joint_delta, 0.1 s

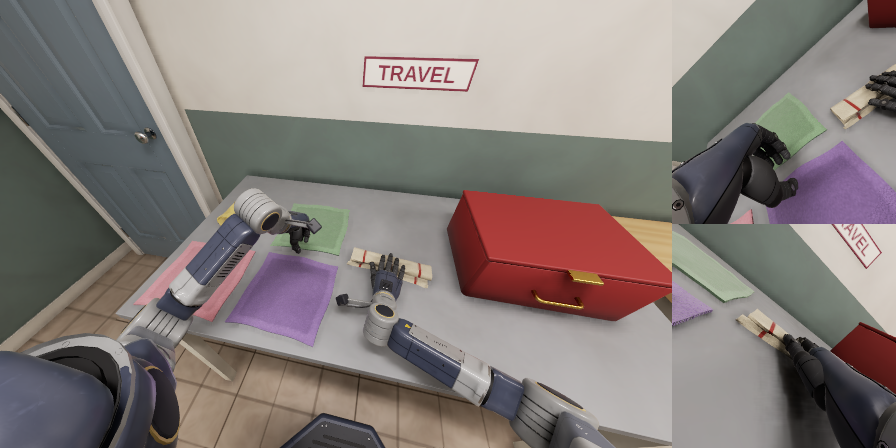R joints 29 37 -97 89 -23 -73 86, 528 -44 763, 39 -5 -92, 91 -11 39, 30, tips 56 104 74, 27 143 97, 4 155 100, -18 144 98, -40 123 85. L joints 48 51 -61 106 35 -89 27, 521 203 926, 0 -1 -100, -100 9 0, 28, tips 15 -25 124, 21 -68 125, 4 -69 125, -12 -69 121, -27 -71 110. Torso joints 539. Base. Head 12 43. Camera 114 18 1406, 72 15 -68, 20 -98 0

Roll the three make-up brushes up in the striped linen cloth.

R506499488509511492500497t500500500i500496503m500499502r501498503l501499501 L499501500499500500500499t500500500m500500500r500500501l500500500 B500500500
